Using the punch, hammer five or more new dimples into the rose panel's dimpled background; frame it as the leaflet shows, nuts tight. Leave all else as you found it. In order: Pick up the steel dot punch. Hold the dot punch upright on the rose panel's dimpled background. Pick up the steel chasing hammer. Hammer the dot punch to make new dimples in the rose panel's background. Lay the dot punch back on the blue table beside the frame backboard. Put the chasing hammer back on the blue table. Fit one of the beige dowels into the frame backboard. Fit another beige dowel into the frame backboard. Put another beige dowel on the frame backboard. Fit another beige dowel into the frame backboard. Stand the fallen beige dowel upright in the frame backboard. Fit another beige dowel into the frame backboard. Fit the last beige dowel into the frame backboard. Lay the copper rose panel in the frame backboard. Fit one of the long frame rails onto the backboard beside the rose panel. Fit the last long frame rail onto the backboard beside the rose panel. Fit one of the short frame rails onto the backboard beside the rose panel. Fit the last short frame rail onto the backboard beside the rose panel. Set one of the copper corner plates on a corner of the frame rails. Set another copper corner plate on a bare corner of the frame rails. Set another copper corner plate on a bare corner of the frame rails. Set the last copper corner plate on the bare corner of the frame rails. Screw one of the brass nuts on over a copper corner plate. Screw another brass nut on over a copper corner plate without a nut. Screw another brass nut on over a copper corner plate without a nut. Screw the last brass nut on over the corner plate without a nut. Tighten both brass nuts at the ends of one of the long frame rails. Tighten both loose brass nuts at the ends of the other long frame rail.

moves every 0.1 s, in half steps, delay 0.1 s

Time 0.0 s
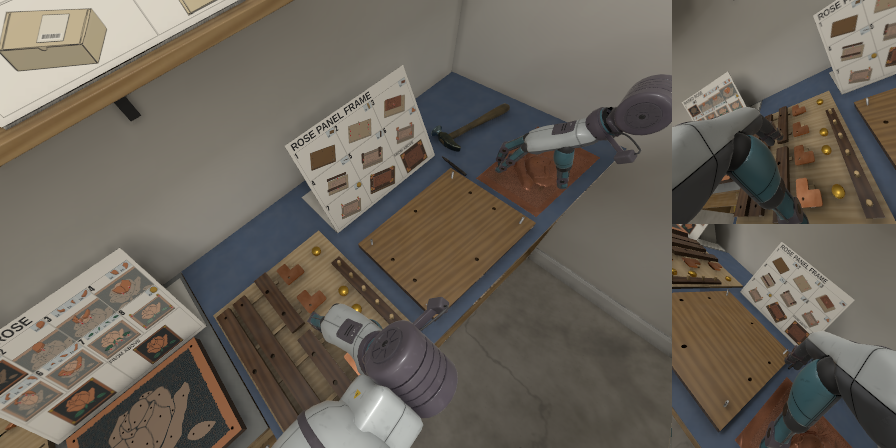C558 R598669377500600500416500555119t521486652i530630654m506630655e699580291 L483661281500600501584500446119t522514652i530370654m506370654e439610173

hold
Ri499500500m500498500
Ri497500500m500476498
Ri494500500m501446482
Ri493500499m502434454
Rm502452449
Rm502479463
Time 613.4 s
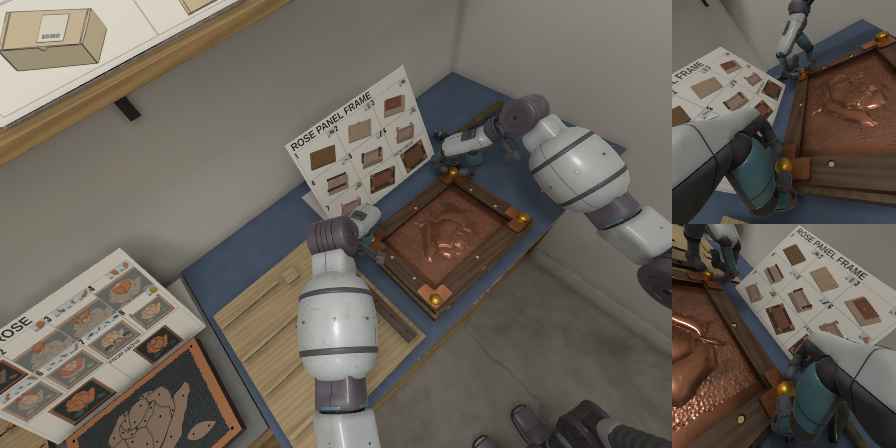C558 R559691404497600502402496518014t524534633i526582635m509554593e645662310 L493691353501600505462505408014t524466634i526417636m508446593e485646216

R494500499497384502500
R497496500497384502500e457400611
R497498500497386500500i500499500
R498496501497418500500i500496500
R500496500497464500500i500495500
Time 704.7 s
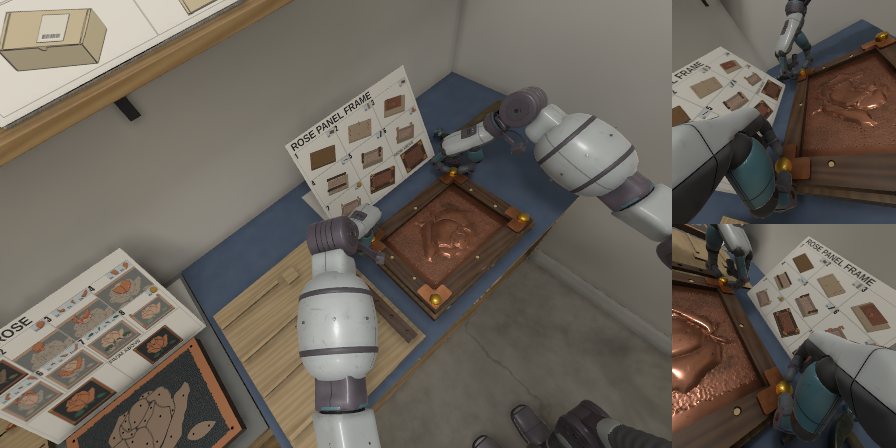C558 R559690404496600501411496546008t523537633i527578634m509554586e653664308 L493691353502600505462505408014t524466634i526417636m508446593e485645216

R503504498504602499500m500500496
R500504497503602498500
R499504496503600498500t502502500i500498500m500501498
R499504496502594496500e413504445
R498504494502590496500m500501501e442492485
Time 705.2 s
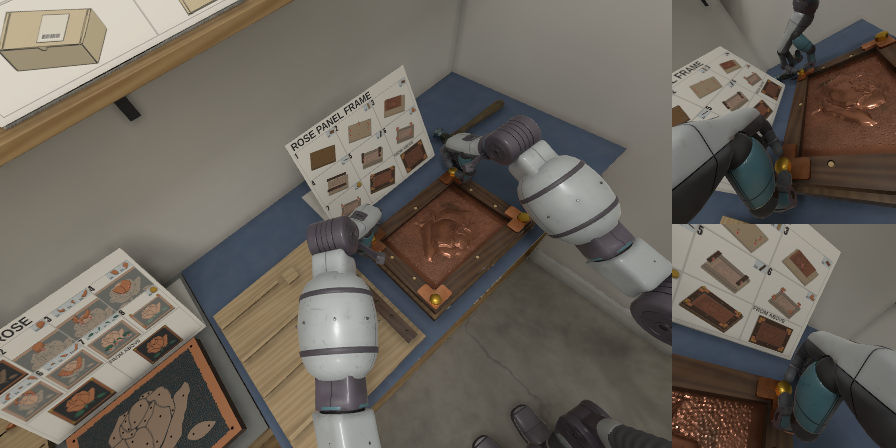C558 R560690404498600504482496598009t523537633i526578634m509554582e632671288 L493691353502600505462505408014t524466634i526417636m508446593e485646216

R499506496502588496500e462484516
R500506497500592497500m500500502e471474546
R499504496500596497500e462462563
R498502497499600496500e445448570
R495502496499604496500e437434580
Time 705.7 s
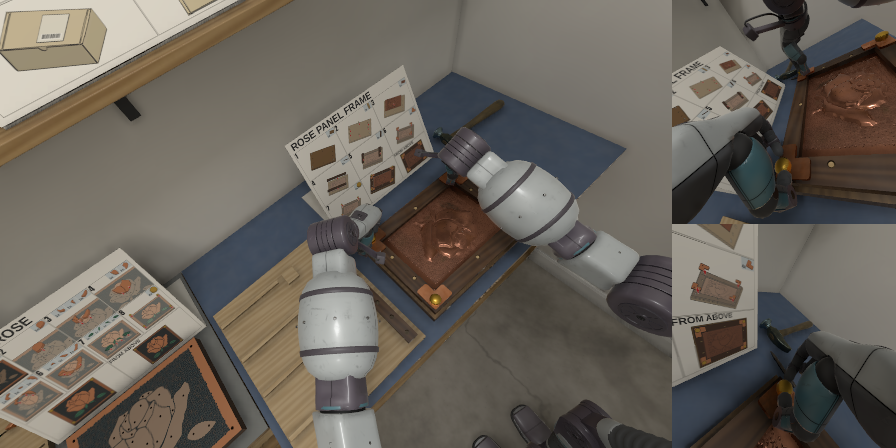C558 R560691403502600504564496577009t524537633i526579635m509555584e621663299 L493691353501600505462505408014t524466634i526417636m508446593e485645216

R496500498499578496500t500501500i500499500e454444566
R500500500499536498500t500499500i500499500
R502500499499476498500i500501500
R503500500499420498500t500499500e601540496
R504500502500390500500t500499500i500501500
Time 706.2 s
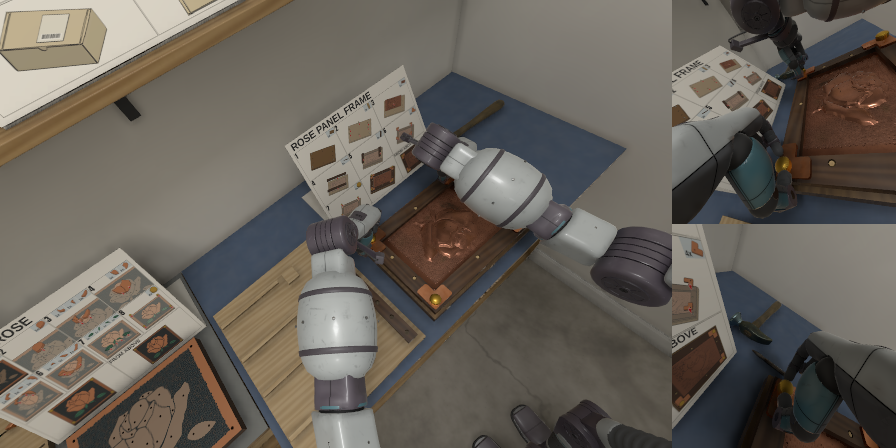C558 R560691403505600504569494572011t524536633i526581635m509555584e625660307 L492691353502600505462505408014t524466634i526417636m508446593e485646216

R504500502500384503500t500498500i500501499
R501500504500384503500t500498500i500501499e652510518
R500500503500384503500
R500498503499386506500i500501500m500500502
R500500500498390507500m500500505e622458555
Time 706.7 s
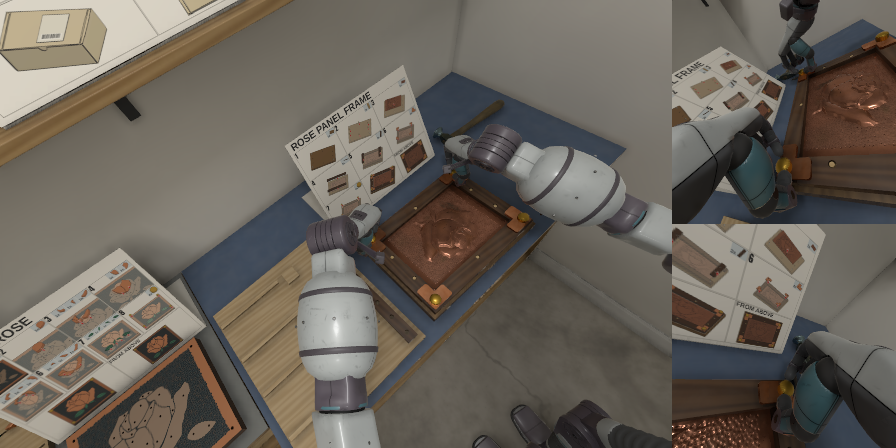C558 R559691404501600505470496595014t524534633i526582634m509555584e662661313 L493691353502600505462505408014t524466634i526417636m508446593e485645216

R500498503499398506500i500501501m500500507
R501496504499408506500
R498496504496414505500m500500503
R498498504496416505500m500500502
R498498504498416504500
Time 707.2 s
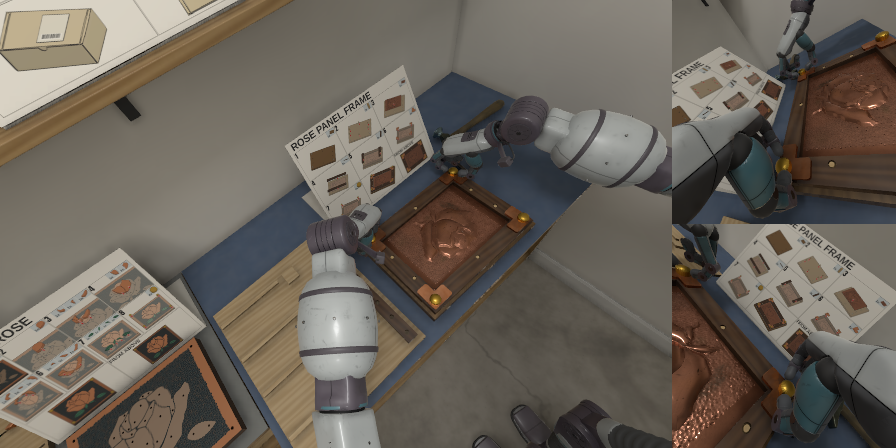C558 R559691404497600503408496539014t524534633i526583635m509554592e678645330 L493691353501600505462505408014t524466634i526417636m508446593e485646216

R498498501497418502500
R497496500497416502500
R496498501497412502500
R496498501498408501500
R496498501499402498500
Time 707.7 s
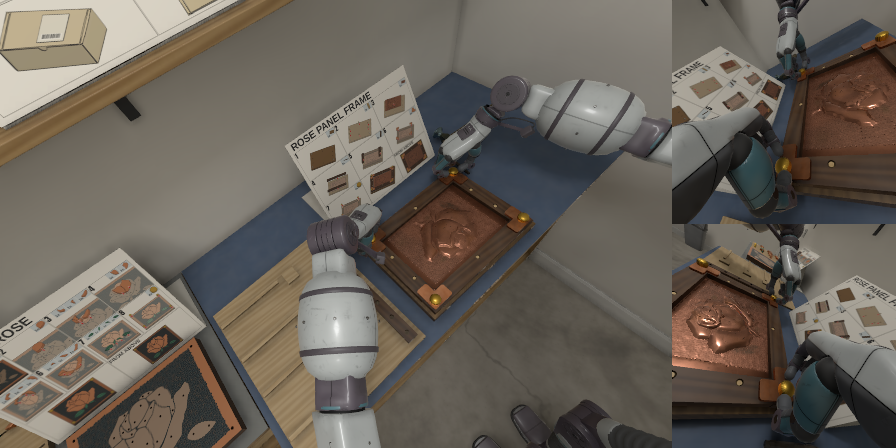C558 R559691404496600499408496460014t524534633i526583635m509554593e664634342 L493691353501600505462505408014t524466634i526417636m508446593e485646216

R494496499499410498500t500502500i500497500
R494494499497444500500t500505500i500495500
R500498500499492498500t501500500i500495500
R503500500499546498500t500501499i500500499
R504500499499586498500t500502499i500499499m500500498e606548469
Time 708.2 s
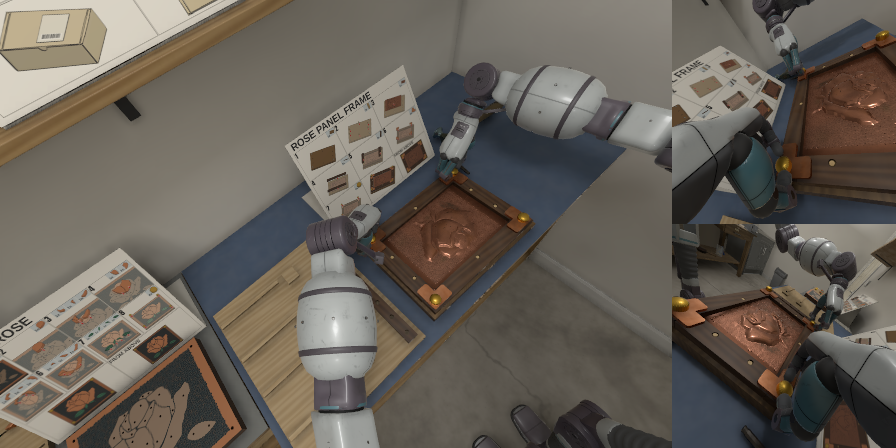C558 R558691404497600497423496437012t524534633i526579635m509554593e653629346 L492691353502600505462505408014t524466634i526417636m508446593e485646216

R504500499500596500500t501506498i501497498m500499496
R502496499501592502500
R501498502502588503500t501506498i501494498m500500496e578548448
R500500500502584503500m500500496
R502502499501582502500t501505499m500500496
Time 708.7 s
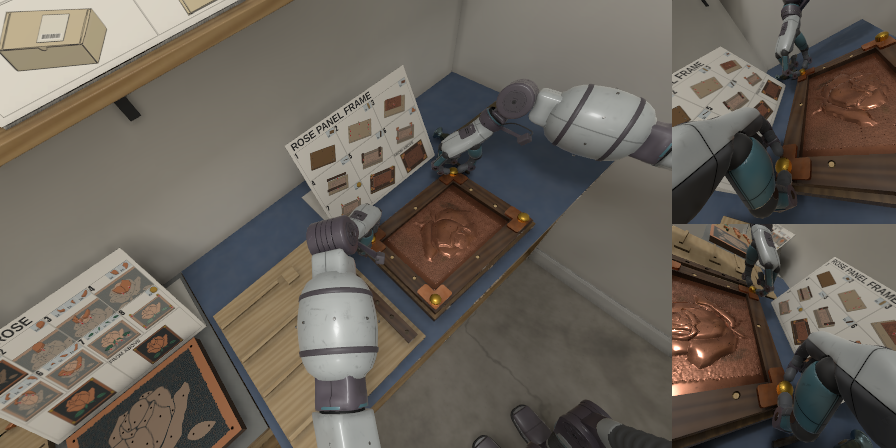C558 R559691405497600500401497516009t523536632i527578634m509554587e676640335 L493691353502600505462505408014t524466634i526417636m508446593e485645216

R502502499501580502500m500500496
R503504498503580500500m500500496e501554444
R502506496503582500500m500500496
R499506496503590500500
R500506497503598498500m500501497
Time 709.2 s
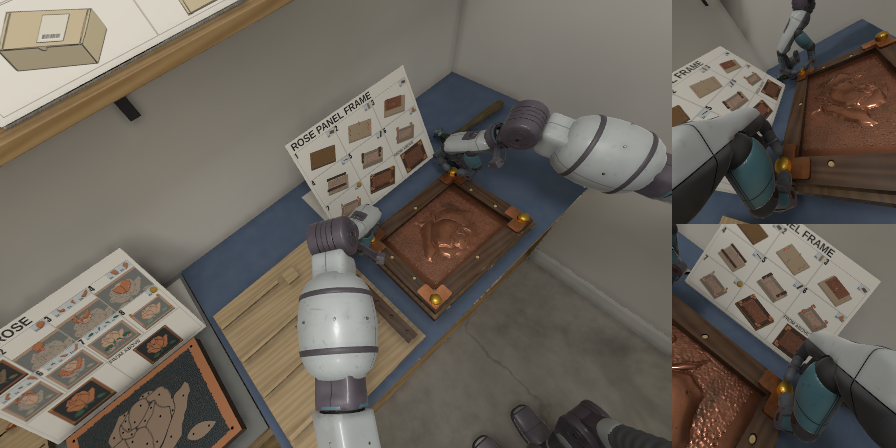C558 R559690404496600503441496580008t523537632i527578634m509554581e674654321 L493691353502600505462505408014t524466634i526417636m508446593e485646216

R502506496502606496500
R502504496502612496500e379540450
R499504496502616496500
R498506497502616496500t502502500i500497500m500501500
R495504496501616494500i500498500m500500502e346480486
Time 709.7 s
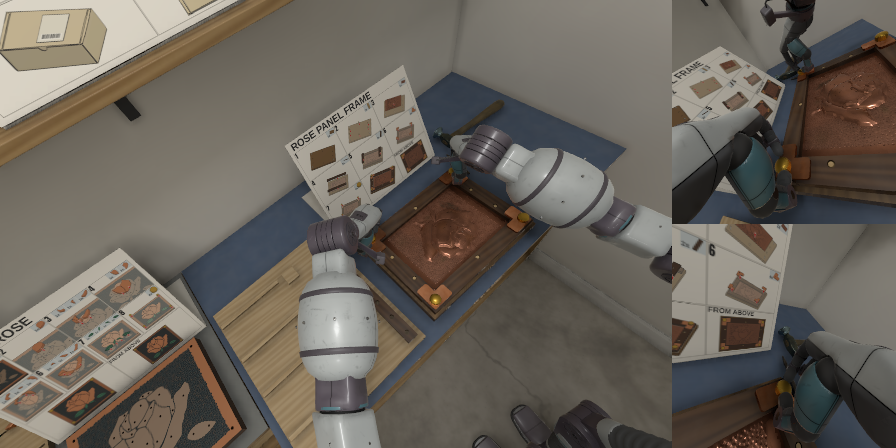C558 R560690404499600504538497592009t523537632i527578634m509555579e641663308 L493691353501600505462505408014t524466634i526417636m508446593e485646216

R496504495500616493500
R495504496500596493500t501501500i500499500m500500501
R495504496501552494500t499500500i500500499m500500499
R499504498501496494500t499499500i500500499m500500498
R503504500500434497500i500501500e582532500
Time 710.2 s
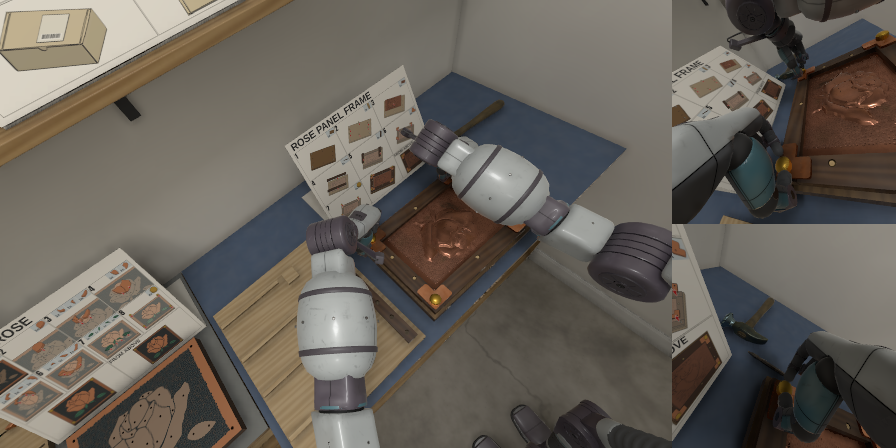C558 R560690403504600503584495554010t523537632i526579634m509555579e618656308 L492691353502600505462505408014t524466634i526417636m508446593e485646216

R504504502500396500500t500498500
R504502502500384500500t500498500i500501500e654532507
R501498502500384503500t500497500i500501500
R498500501500384503500t500498500e650494526
R498502501500386503500t500499500
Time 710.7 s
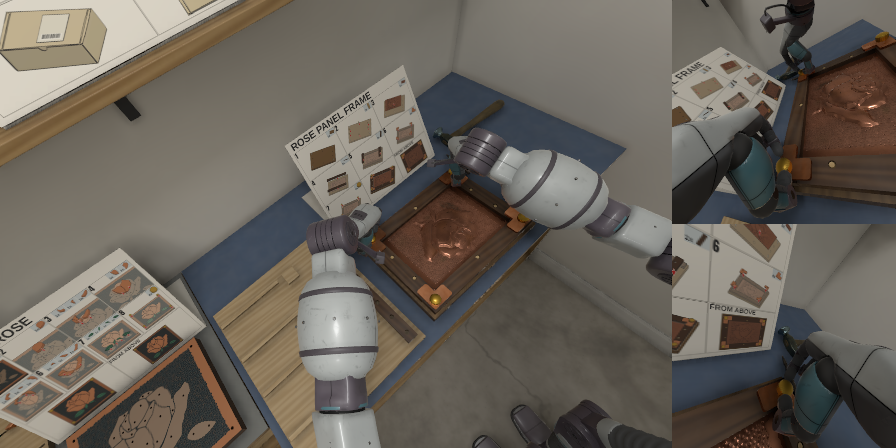C558 R560691404502600505497495600014t523533632i526581634m509555579e655662312 L493691353502600505462505408014t524466634i526417636m508446593e485645216

R500500503499390506500t500501500
R500498503498406507500
R502496503498446507500
hold
Rt501500500i500501500m500499504
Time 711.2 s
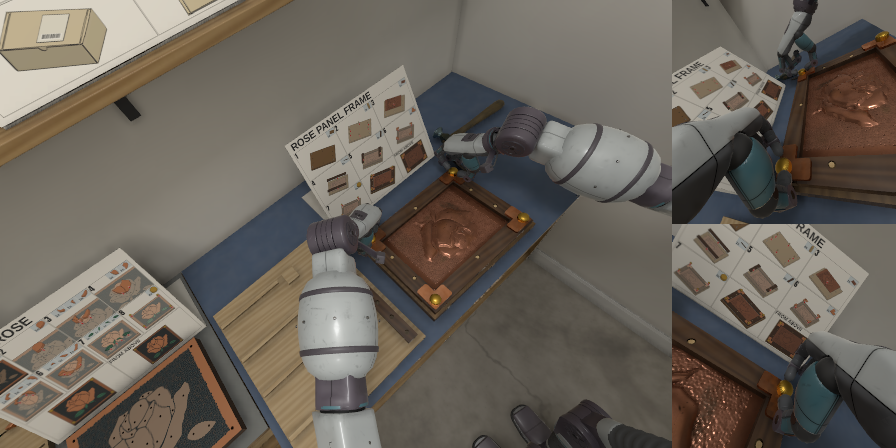C558 R560691404498600504438495578013t523534632i526581634m509555579e674654321 L493691353501600505462505408014t524466634i526417636m508446593e485645216

Rm500499506
Rm500500506
R500500500500498500500t501500501i500501501m500500507e484518482
Rm500500507e464534462
Re456540453
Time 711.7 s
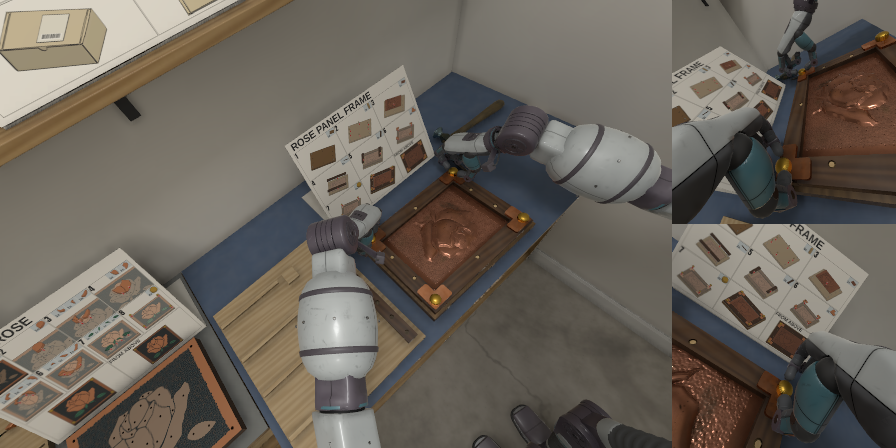C558 R560691404497600503437495577014t524534633i526582635m509554589e671657317 L493691353502600505462505408014t524466634i526417636m508446593e485646216

R498498501m499500504e451536454
R500502500502502499500e449534453
Re449530453
Re444526454
R500500500e440524455
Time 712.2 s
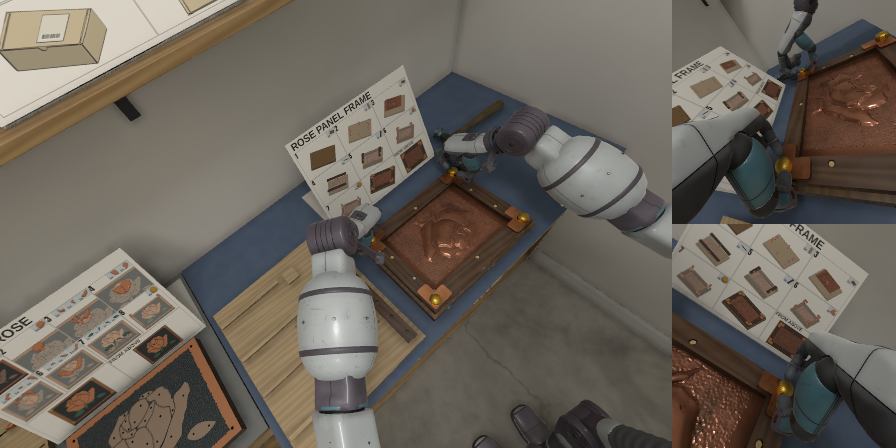C558 R560691404496600504437495578014t524534633i526583635m508554592e657666304 L493691353501600505462505408014t524466634i526417636m508446593e485645216

R500502500e438520456
Re437516457
Re445510466
hold
hold
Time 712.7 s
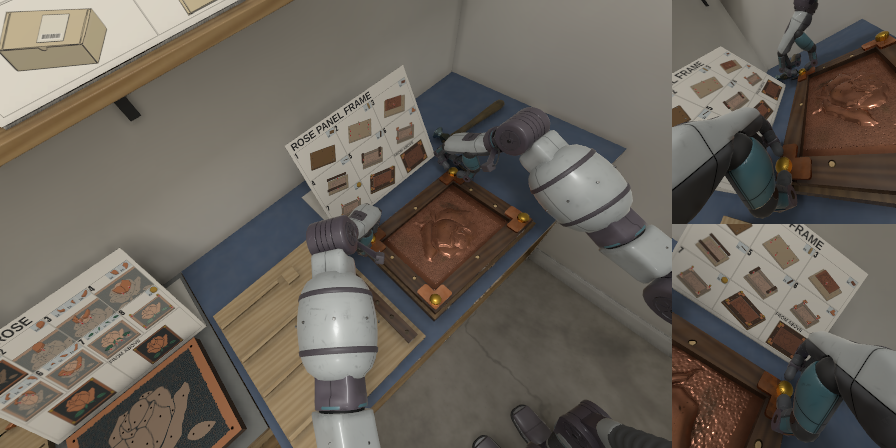C558 R559691404497600504437495578014t524534633i526583635m508554593e644670295 L493691353502600505462505408014t524466634i526417636m508446593e485645216

hold
hold
R500500500
R500500500500490500500
R497500500500454500500e532486541
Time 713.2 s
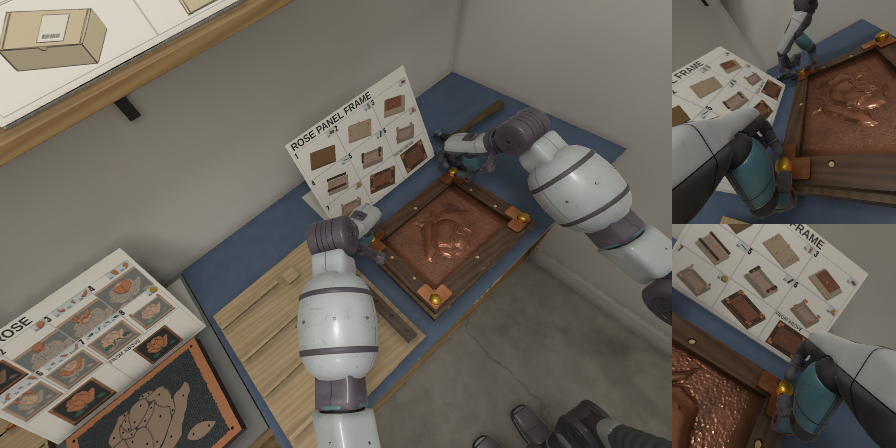C558 R559691404497600504435495576014t524534633i526583635m508554593e645669296 L493691353502600505462505408014t524466634i526417636m508446593e485645216

R498500501500418500500
R501500504498400501500e546450597
R499500506498394501500
R496500501498390501500
R496498501496386501500e462414604
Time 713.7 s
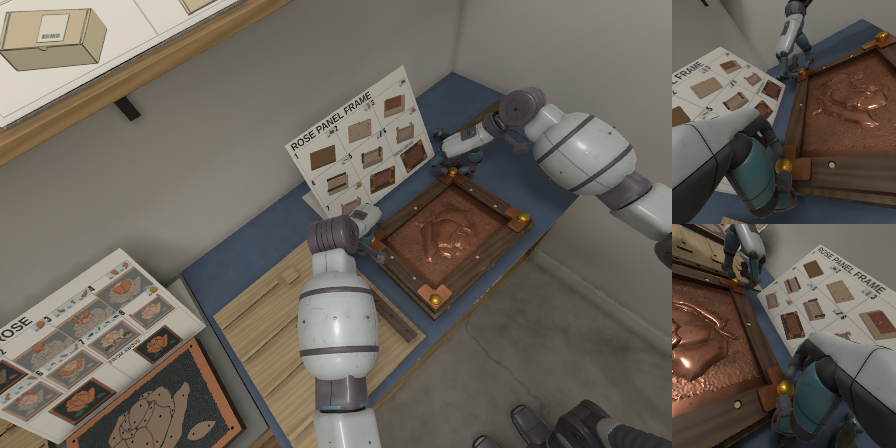C558 R559691404496600501400497497014t524534633i526583635m508554593e653656320 L493691353501600505462505408014t524466634i526417636m508446593e485646216

R496496501496384501500
R494496499496386501500i500499500
R499496498497418500500i500496500
R500496500497464500500i500495500
R502500499499524498500i500499500
